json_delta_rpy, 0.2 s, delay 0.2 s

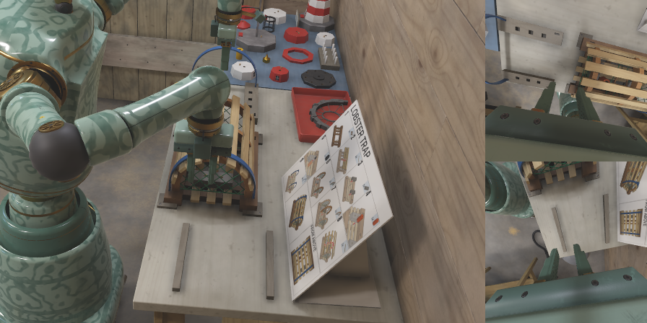R 461 -307 228, 0 1 -100, 100 0 0, 29. L 480 217 221, 0 -1 -100, 0 -100 1, 40. Base. Camera 506 -1212 956, 3 80 -60, 100 3 9

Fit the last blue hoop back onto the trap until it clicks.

{"left": {"position": {"x": -0.3, "y": 46.8, "z": -0.4}}}
